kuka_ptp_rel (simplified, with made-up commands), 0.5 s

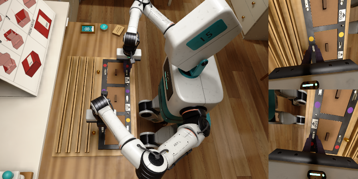R joints 101 51 -88 131 -77 93 -9, 324 -175 45, -1 0 -100, 100 0 -1, 16. L joints 122 36 -120 103 -66 75 -32, 450 173 45, 0 0 -100, -100 -1 0, 16. Torso joints 216. Base. Camera 400 493 1018, -10 -48 -87, -99 3 10

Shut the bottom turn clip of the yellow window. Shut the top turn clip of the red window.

R: PTP_REL {A1 -0.81, A2 0.23, A3 -0.41, A4 0.29, A5 -1.18, A6 -0.60, A7 -0.81}
R: GRIP(0.0)
L: PTP_REL {A1 -0.65, A2 0.00, A3 -0.19, A4 0.05, A5 -0.55, A6 -0.49, A7 -0.48}
L: GRIP(0.0)
